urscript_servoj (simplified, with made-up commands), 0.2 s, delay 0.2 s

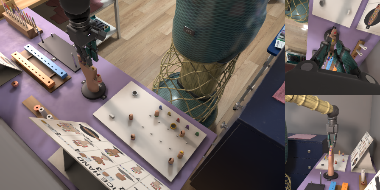R joints 136 39 54 113 -59 -75 -34, 652 -143 1048, 0 0 -100, 100 4 0, 17. Torso joints 553. Camera 952 375 1628, -44 -37 -82, -67 74 2
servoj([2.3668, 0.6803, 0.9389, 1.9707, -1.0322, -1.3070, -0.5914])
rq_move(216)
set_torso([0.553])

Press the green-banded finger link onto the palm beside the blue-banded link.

servoj([2.3604, 0.6788, 0.9302, 1.9774, -1.0409, -1.2925, -0.5847])
rq_move(255)
